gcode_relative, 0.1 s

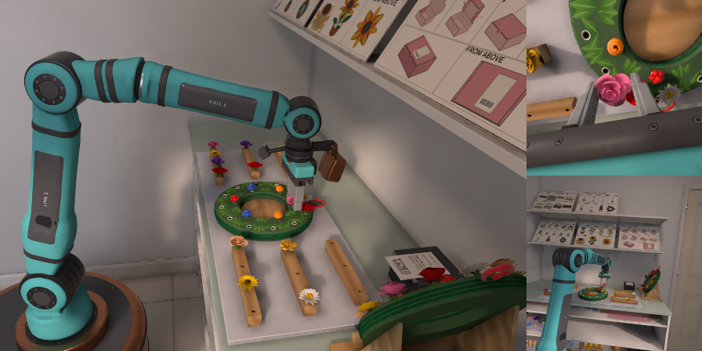R 731 -8 940, 0 0 -100, -25 97 0, 43. Base. Camera 629 -953 1499, 2 89 -46, 100 0 4

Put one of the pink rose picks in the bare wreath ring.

G91 G1 X0.0 Y-1.2 Z-4.3 A0.0 B0.0 C0.0 S36.3
